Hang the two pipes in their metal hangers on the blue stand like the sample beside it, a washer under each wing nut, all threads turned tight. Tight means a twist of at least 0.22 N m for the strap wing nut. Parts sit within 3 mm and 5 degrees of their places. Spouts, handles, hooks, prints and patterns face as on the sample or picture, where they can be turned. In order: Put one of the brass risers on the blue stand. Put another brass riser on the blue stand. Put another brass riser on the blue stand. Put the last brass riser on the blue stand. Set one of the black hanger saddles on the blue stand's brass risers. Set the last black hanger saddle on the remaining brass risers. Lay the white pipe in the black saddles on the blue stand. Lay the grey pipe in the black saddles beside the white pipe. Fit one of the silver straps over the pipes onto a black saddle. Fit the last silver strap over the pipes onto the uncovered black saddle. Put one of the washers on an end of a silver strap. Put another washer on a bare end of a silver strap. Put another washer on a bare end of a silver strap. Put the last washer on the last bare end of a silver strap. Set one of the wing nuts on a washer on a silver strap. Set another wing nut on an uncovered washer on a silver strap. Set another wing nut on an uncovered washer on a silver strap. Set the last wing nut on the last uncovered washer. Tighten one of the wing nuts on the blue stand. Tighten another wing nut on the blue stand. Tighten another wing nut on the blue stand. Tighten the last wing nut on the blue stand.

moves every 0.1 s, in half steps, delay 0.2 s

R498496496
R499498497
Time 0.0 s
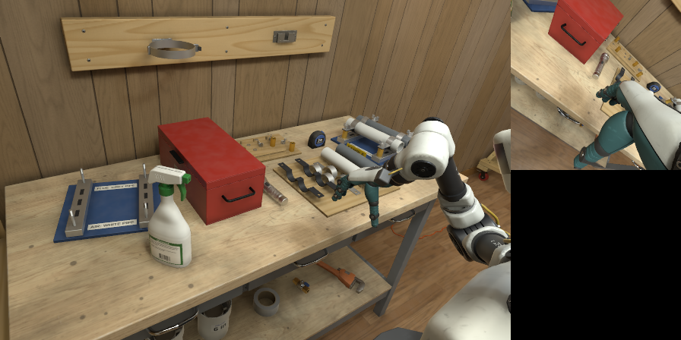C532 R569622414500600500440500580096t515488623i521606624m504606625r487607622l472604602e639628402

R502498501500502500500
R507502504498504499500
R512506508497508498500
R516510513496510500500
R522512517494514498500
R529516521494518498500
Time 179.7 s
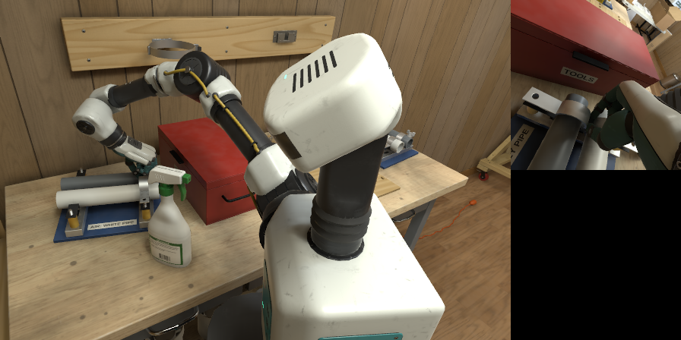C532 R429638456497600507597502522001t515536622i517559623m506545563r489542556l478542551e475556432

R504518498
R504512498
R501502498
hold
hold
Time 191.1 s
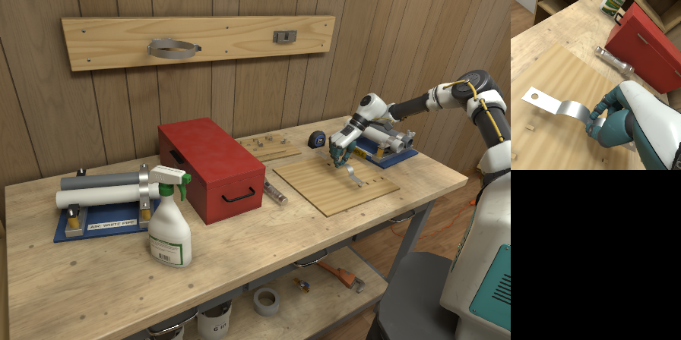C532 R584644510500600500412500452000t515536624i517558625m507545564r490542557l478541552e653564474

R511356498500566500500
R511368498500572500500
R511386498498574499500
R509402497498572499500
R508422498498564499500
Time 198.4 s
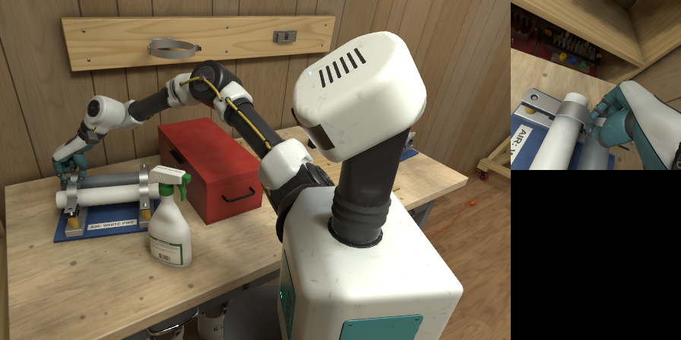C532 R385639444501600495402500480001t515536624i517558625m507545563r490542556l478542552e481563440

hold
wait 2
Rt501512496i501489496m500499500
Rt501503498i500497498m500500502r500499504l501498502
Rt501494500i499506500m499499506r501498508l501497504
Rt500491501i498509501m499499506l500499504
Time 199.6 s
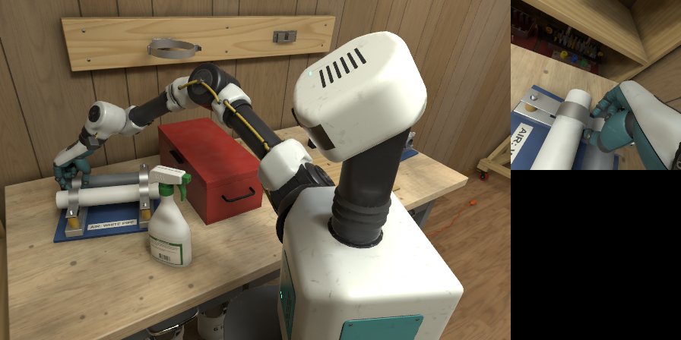C532 R385642444501600495402500480015t515526624i515568625m506544570r491540564l478539557e480564440

R504468498m500500502l501500502
R506440494m500500502
R514414490m500500502l500500501
R527396480502502501500
R548388467504504500500
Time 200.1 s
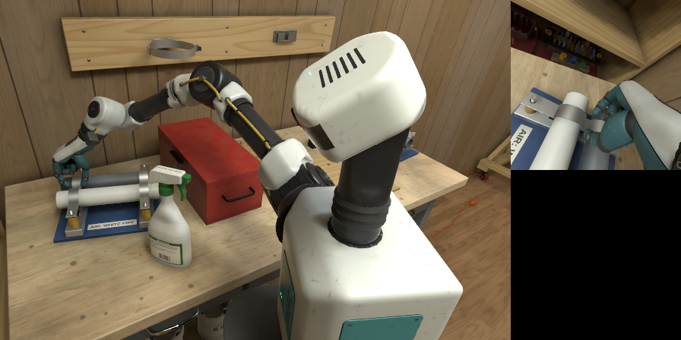C532 R385638444501600495402500480014t515526624i515568625m506544573r491540566l479539559e482562441

R563394457504506500500
R568408453504506500500
R563430457504506500500
R548454467
R531474477503502499500
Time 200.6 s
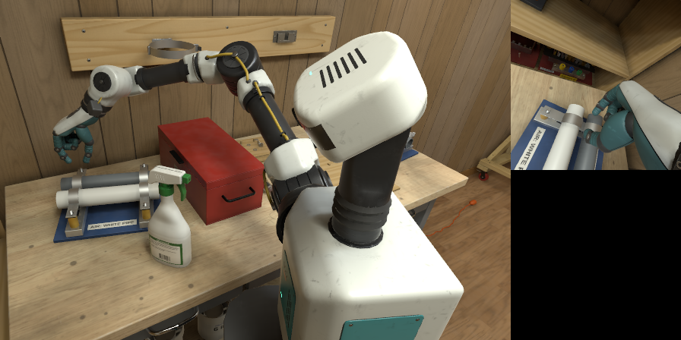C532 R396614436500600498401499483014t515526624i515568625m506544574r491540566l479539560e497552445

R515488488
R506494494
hold
hold
hold
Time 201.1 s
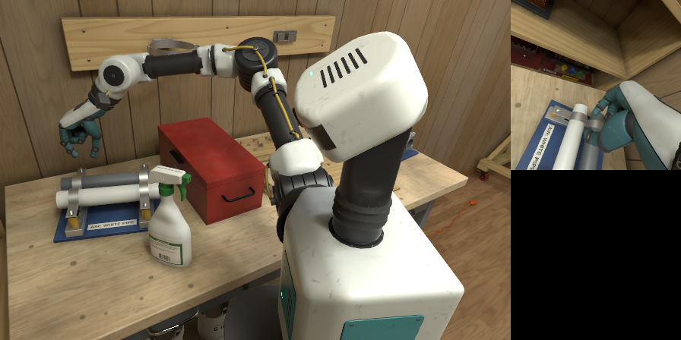C532 R402608432500600500401500485014t515526624i515568625m506544574r491540566l479539560e504550447

hold
hold
R502498497
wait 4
Rt500496501i500505502
R504496498t499484502i499518502
Rt500471501i500528500
Rt500468498i500530497
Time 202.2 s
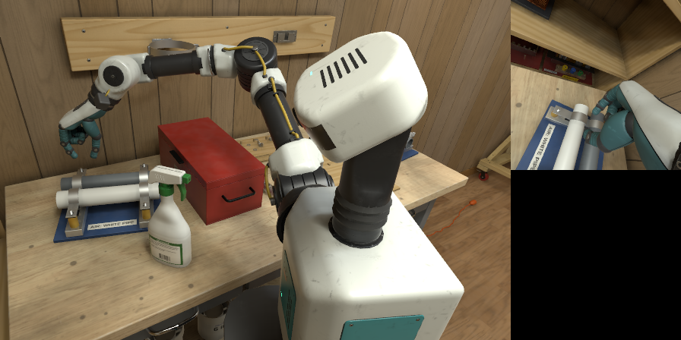C532 R402608432500600500401500485018t515524625i515571627m506544574r491540566l479539560e504550446

Rt501477496i501520496
hold
hold
Ri500501500
hold
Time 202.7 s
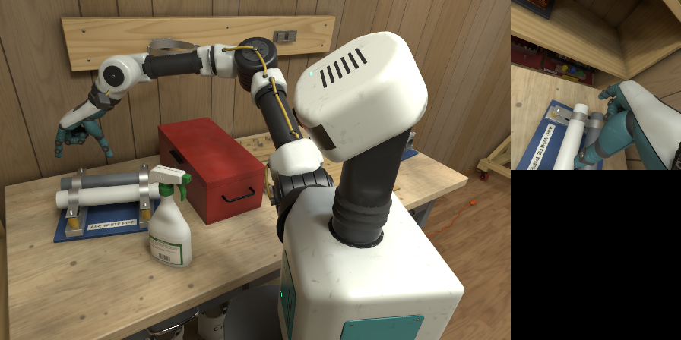C532 R402608432500600500401500485071t515488623i515605624m506544574r491540566l479539560e504550447

hold
R502494497
Re500512500
Re503520499
R503496499e503530499
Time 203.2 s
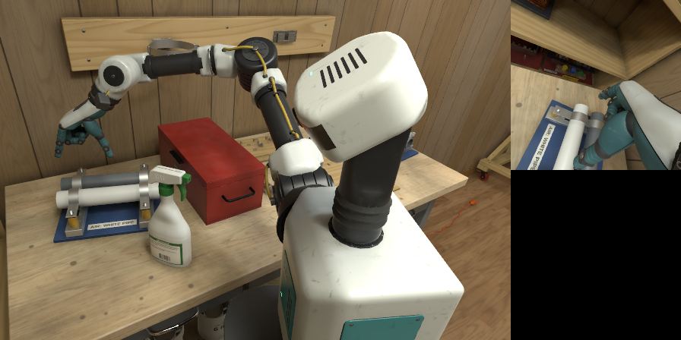C532 R402608432500600500401500485072t515488623i515606624m506544574r491540566l479539560e504550447

Re504532498
Re502532497
R502496497e499528497
Re499520497
hold
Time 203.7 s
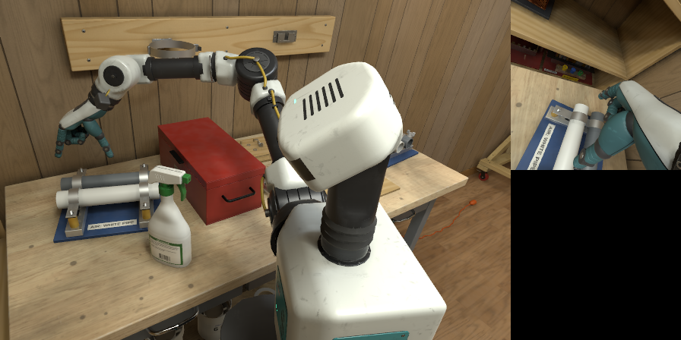C532 R402608432500600500401500485072t515487623i515606624m506544574r491540566l479539560e504556446

hold
hold
hold
hold
hold
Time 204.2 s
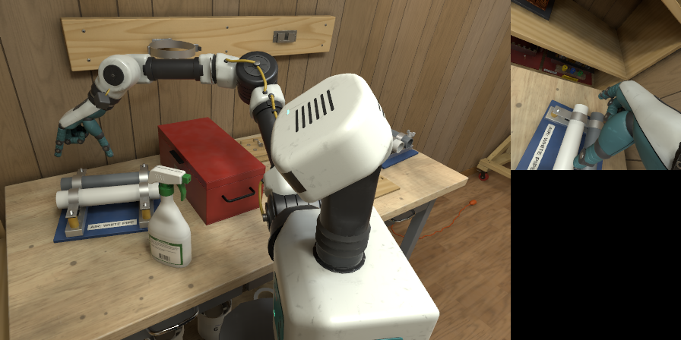C532 R402607432500600500401500485072t515487623i515606624m506544574r491540566l479539560e504558445

B498500500
B491500500
B478499500
B463498501
B451498501
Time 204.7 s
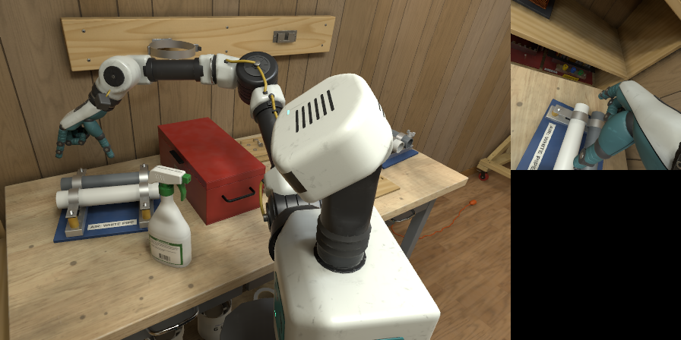C532 R403608432500600500401500485072t515487623i515606624m506544574r491540566l479539560e506558445

B442498500
B437498500
B437498501
B441498501
B446498500
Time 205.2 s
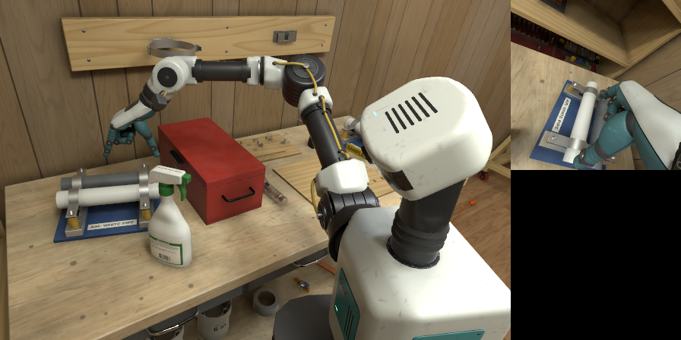C532 R433607436499600500401499485072t515487623i515606624m506544574r491540566l479539560e532558450

B455498500
B468499500
B482499500
B493499499
B498495495
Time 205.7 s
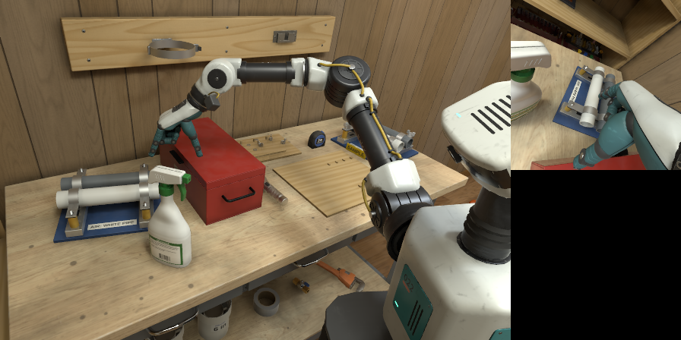C532 R457607439499600500401499485072t515487623i515606624m506544574r491540566l479539560e556558453

B495490488
B491483480
B486477474
B483472469
B480469464
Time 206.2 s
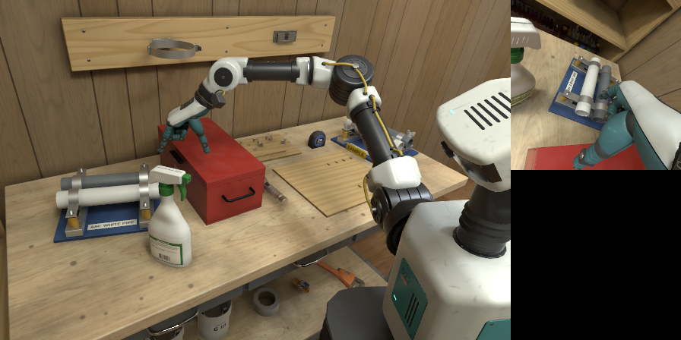C532 R462608450500600500401500489072t515487623i515606624m506544574r491540566l479539560e563558458

B479467461
B478464458
B478464458
B478463457
B478464458
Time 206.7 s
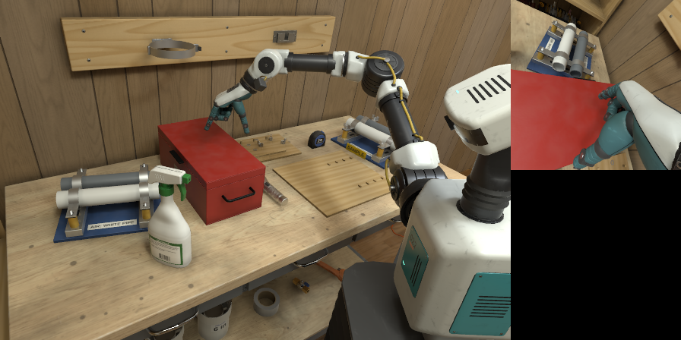C532 R488608485500600500400500503072t515487623i515606624m506544574r491540566l479539560e588558478

B479466460
B481470464
B484473469
B487478475
B490483481
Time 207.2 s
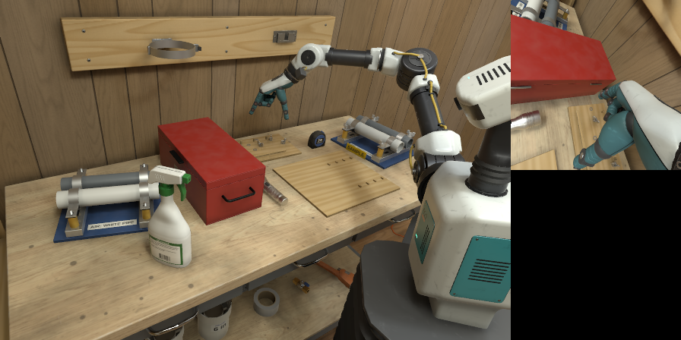C532 R520608518500600500402500517072t515487623i515606624m506544574r491540566l479539560e618558497

B494489487
hold
hold
hold
R489504510t500516502i500490502 B500500500
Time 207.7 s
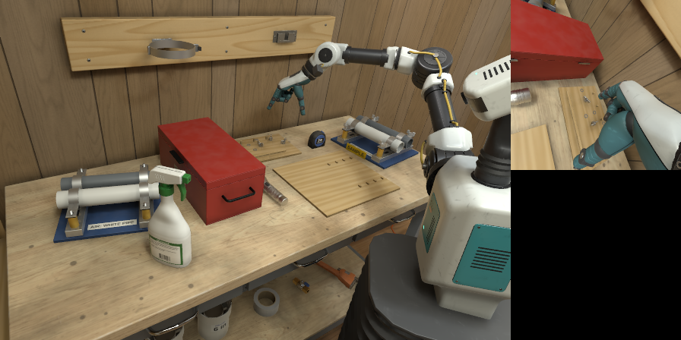C532 R532608528500600500403500522072t515487623i515606624m506544574r491540566l479539560e632558503

R478516526t500517500i500489502
R462536544t500514497i500487500
R447554556t500509491i500489493
R437574561t500512484i500489488
R433588564t501511486i501489484
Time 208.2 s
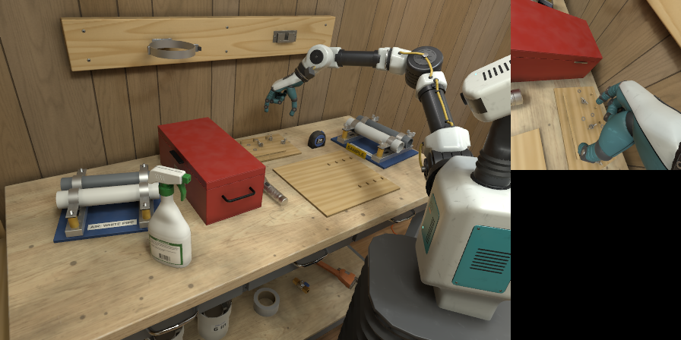C532 R527612533500600500402500522047t516505622i515591625m506544574r491540566l479539560e626558503

R440602559t501511491i501490489
R449608553t501510497i501490494
R462610540502502501500t500505499i501491499
R474602526i501495500
R487580513i501497500
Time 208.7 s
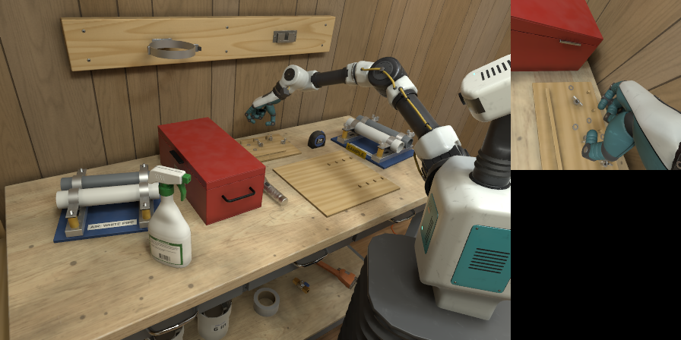C532 R512636548501600500402501522020t517523607i517572608m506544574r491540566l479539560e604567504

R495556504
R500526500t501503500i500499500
Rt500502500i500497499l500500499
Rt500502500i499500500l500499500
Rt500503499i500496499m500500499r500500499l500500499
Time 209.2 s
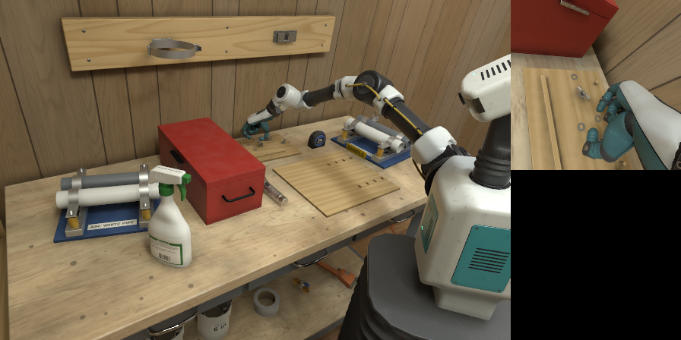C532 R509652552500600500403500523016t517525606i518568608m506544574r491540566l479539560e595577504

Rt500501500i500501500m500500501r499500500l500500501
Rm500500501
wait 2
R504494498
hold
Rl501500499
hold
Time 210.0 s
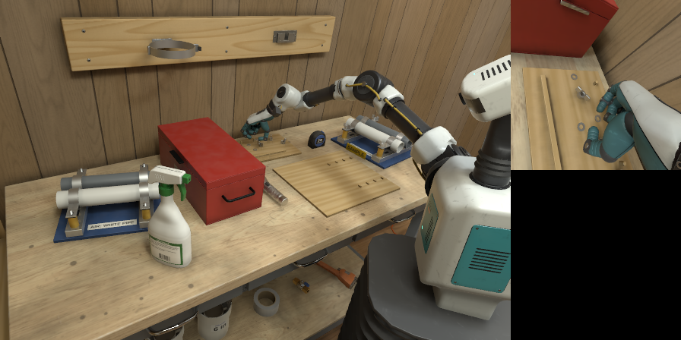C532 R509652552500600500403500523014t517527606i517568607m506544575r490540566l478539560e595577504

hold
R506510494
R509524494
R509540494
R505544496499500502500
R502540497
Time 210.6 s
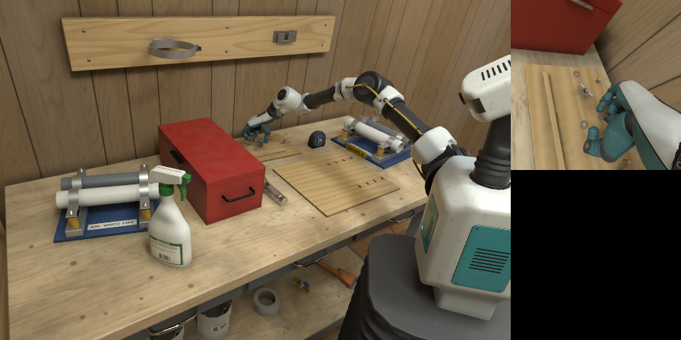C532 R510655551500600500403500523014t517527606i517568607m506544575r490540566l479539559e595577505

R502528497
R502512497
hold
hold
Rt500505500i500496501
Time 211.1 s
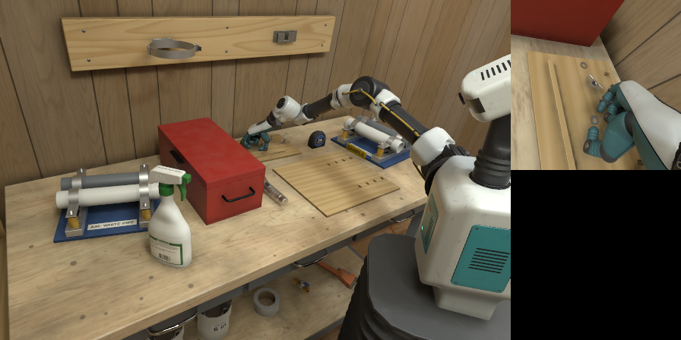C532 R510663551500600500403500523014t517526606i517568607m506544575r490540566l479539559e593581505

hold
Ri500496500
Ri501495500
Ri501495500
Rt500501500i500495500
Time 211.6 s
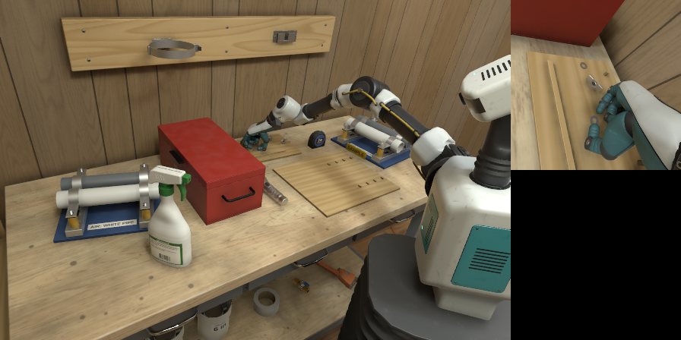C532 R510663551499600500403500523008t517531606i518564608m506544575r490540566l479539559e593581505

Rt500502500i500495500
Rt500503500i500495500
Rt501503500
Rt501499500i500499500
Rt501502498i501497498m500500498r500500499l500500499
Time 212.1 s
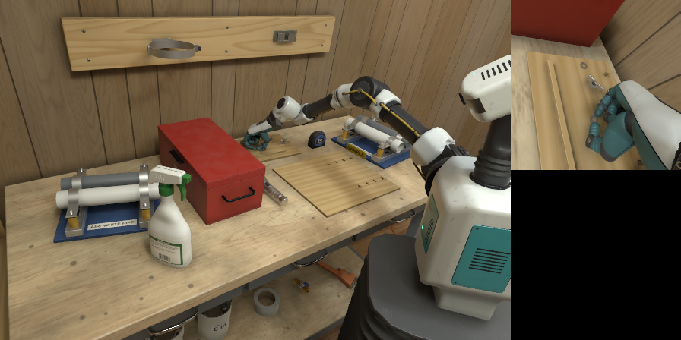C532 R510663551499600500403499523003t517533607i518559608m506544575r490540566l479539559e593581505

Rt500503498m500500497r500500497l500500497
Ri501496498m500500497
Ri500496499m500500497r500500497l501500497
Rm500500497r500500497
Rm500500497l501501498
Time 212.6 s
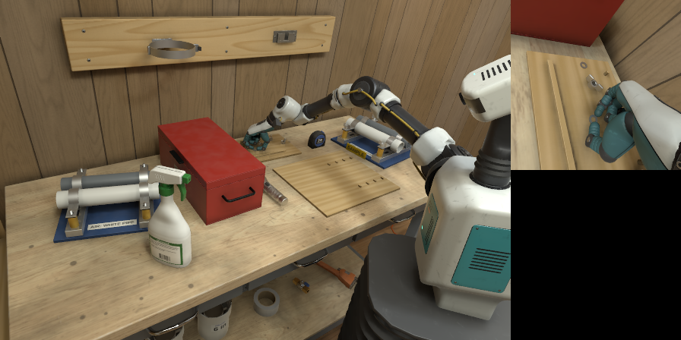C532 R510663551499600500403500523003t518533606i519558607m506544572r490540563l479539557e593581505

Rm500500497r500500497l500501498
hold
R502492497m500500497r500501498l500501498
R502482497
R502462497
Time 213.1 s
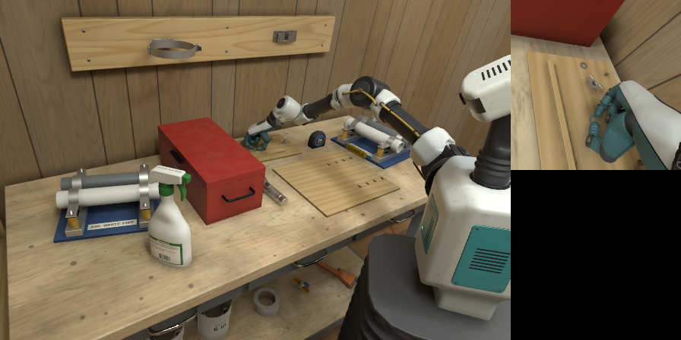C532 R510663551499600500403500523003t518533606i518558608m506544567r490540559l479540554e593581505

R503438495t501504498i501496498m500501499r500501499
R506412487500498500500
R510388478t500503499
R514374466t500502499i500497499m500500502r500500501l500500501
R520372458501496498500m500499502
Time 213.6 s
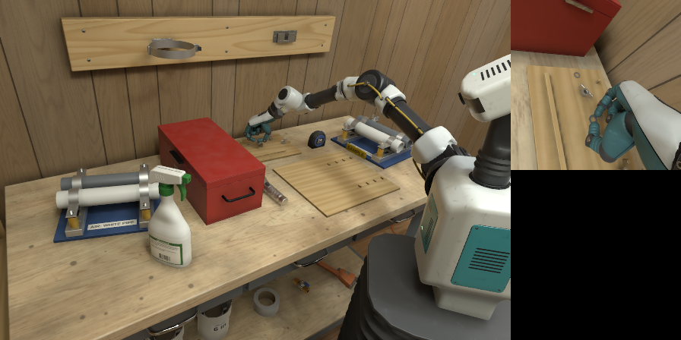C532 R510651550499600500402499522003t518533606i519558608m506545565r490541558l479541552e597576505

R526376445t500503499m500499502r500500502l500499502
R529380436499494497500i501496498
R531390430498494499500t500504498l501500500
R531404430500494500500i501495498m500501499r500501499
R528424437500494500500r500501498l500501498
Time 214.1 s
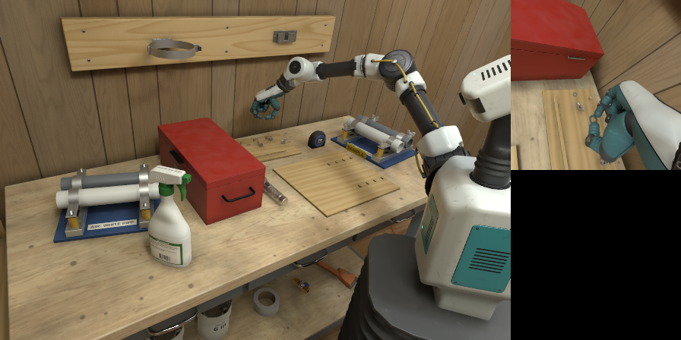C532 R515622539500600500402500519002t518533607i518558608m506544567r490541560l478540554e609561503

R521444452m500501498
R515466469i501495497
hold
Rt500503499i500497498m500499501l501500501
Rm500499502r500499501l501499501
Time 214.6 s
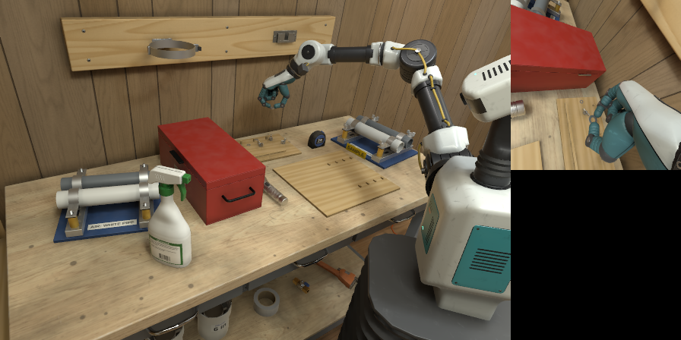C532 R520608527500600500401500516003t518533607i519558609m506545565r490542558l478541552e619553500

Rr500499502l501499502
Rm500500502
B502508507
B506521519
R495494490501498498500 B511536533
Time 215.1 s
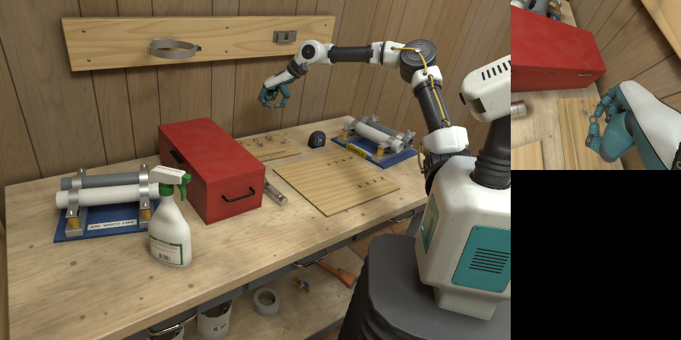C532 R520608527500600500401500516003t518533607i518558608m507544567r490541560l479540554e619553500

R490494482 B514548543
B516555550
B516557552
B515554549
B512546541
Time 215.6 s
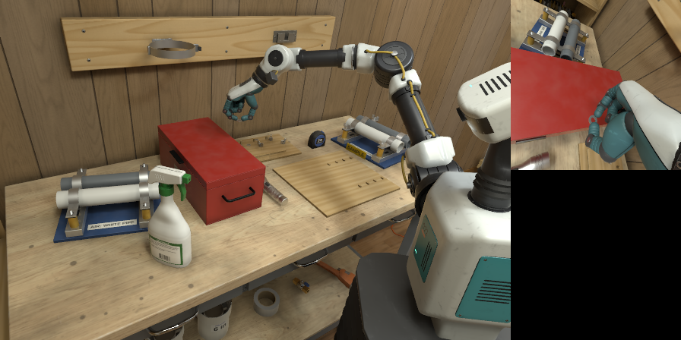C532 R489607490501600501400501501003t518533607i518558608m507544568r490541560l479540554e595552480

B509533531
R509496508 B505518518
B504504508
B508498507
B517496515
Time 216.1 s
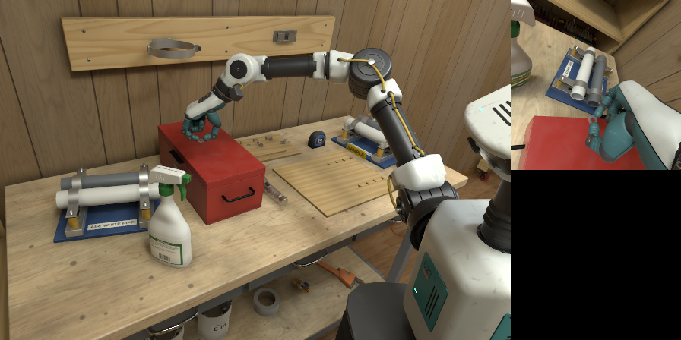C532 R469607457501600501401501490003t518533607i518558608m507544568r490541560l479540554e572553457

B527496524
B535496531
B541496535
B544496539
B544495540
